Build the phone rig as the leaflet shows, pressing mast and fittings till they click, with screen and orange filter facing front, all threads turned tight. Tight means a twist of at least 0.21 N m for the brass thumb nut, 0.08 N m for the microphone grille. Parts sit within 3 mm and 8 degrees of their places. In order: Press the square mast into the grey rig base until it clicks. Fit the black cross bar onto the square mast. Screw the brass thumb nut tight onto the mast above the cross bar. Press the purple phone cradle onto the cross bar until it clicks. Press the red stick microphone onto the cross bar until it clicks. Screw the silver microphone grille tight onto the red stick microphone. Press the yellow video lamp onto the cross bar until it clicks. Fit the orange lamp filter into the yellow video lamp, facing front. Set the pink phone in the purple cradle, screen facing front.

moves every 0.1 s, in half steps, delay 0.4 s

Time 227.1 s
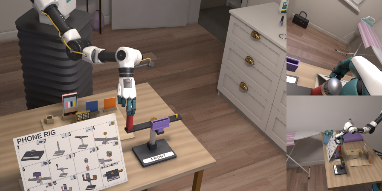C535 R500773611499600500521500402041t516517624i524573625m507573626r490542556l478542551e436748686

R500494504502406499500r500500502
R500494504501418497500r500500502
R499494503501432497500r500500502l500500501
R497494503502446499500r500500502
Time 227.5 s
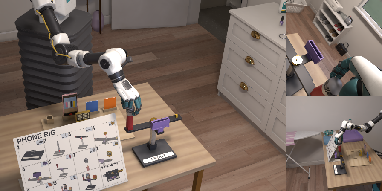C535 R500773611499600500583500445042t515518624i524575625m507575626r490540561l479539556e424748677

R498494505500470500500
R498494507500490500500
hold
hold
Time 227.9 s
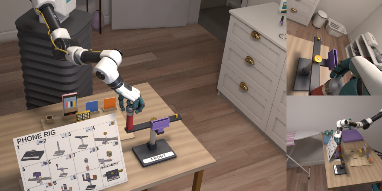C535 R500773611500600499600500502042t515518624i524575625m507575626r490540564l479539559e427736671

Rt500505500i500495500m500494500
hold
Rt500505500i500495500m500494500
Rt500505500i500495500m500494500
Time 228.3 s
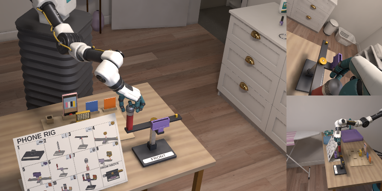C535 R500773612500600500599500516042t515518624i524575625m507575626r490540565l479539560e431730670

Rt500499500i500495500m500499500
Rt500499500i500495500
Rt500506499i500499500m500497499
Rt501512498i499498499m500494498r500500498l500500498
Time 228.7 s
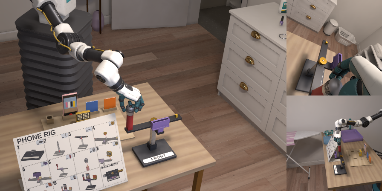C535 R500773612500600500599500516033t515522625i524570625m507570626r490540565l479539560e431730670

R495496504500506500500t501512498i499497499r500500497l501500497
R497496503500528500500t501511498i499495499m499494498
R497496503499552498500t501511498m499493498r500500497l501501497
R497496503497572499500r500500497
R497496503500584500500t501513497i499494498m500492498l500500498
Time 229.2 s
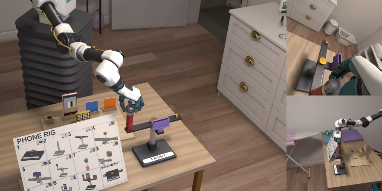C535 R500773612500600500599500515030t515523625i524568626m507569626r490540564l479539559e431730670

R499496503500592500500t500514497i499492498m500491497r500500497l500500498
R498496501500594500500l500500498
R498496501500596500500r500501497l500501498
R498496501500594500500i499493498l500501498
